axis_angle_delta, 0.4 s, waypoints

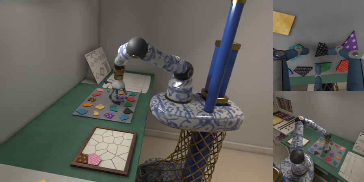R 414 -152 37, 0 3 -100, -80 -59 -2, 56, tips 0 -36 137, 31 18 137, -31 17 137. Base. Camera 458 964 594, -13 -91 -40, -99 11 9

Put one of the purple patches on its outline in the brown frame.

position: -2.0 -9.4 -1.0; rotation: -0.03 0.02 -1.00 16.8; thumb: 0.0 0.1 -0.1; index: 0.0 0.0 0.0; middle: 0.0 0.0 0.0
base: 0.0 0.0 0.0
